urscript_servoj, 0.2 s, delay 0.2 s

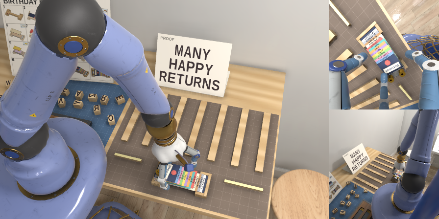R joints 59 29 19 139 -62 14 -113, 295 -223 64, 4 -11 -99, -67 74 -11, 80, tips 0 -51 146, 53 31 146, -28 16 149. Torso joints 579. Base. Camera -47 -514 896, 46 42 -78, 60 -80 -7
servoj([1.0236, 0.5058, 0.3347, 2.4342, -1.0894, 0.2434, -1.9768])
rq_move(112)
set_thumb([0.000, -0.051, 0.146])
set_index([0.053, 0.031, 0.146])
set_middle([-0.028, 0.016, 0.149])
set_torso([0.579])
set_base([0.000, 0.000, 0.0000])

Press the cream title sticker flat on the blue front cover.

servoj([1.0368, 0.5045, 0.2964, 2.4575, -1.1291, 0.1471, -1.9703])
rq_move(111)
set_index([0.053, 0.030, 0.146])
